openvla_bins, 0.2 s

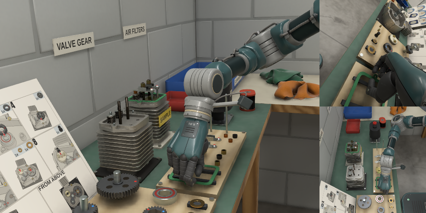R 78 167 821, 5 92 40, -44 38 -81, 7, tips 17 32 106, 18 62 108, 6 44 74, -10 40 66, -21 39 59. Base. Camera 1240, -5 -96 -28

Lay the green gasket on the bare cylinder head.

128 135 130 128 128 128 19 128 128 128 128 128 128 128 128 128 128 128 128 128 128 128 128 128 128
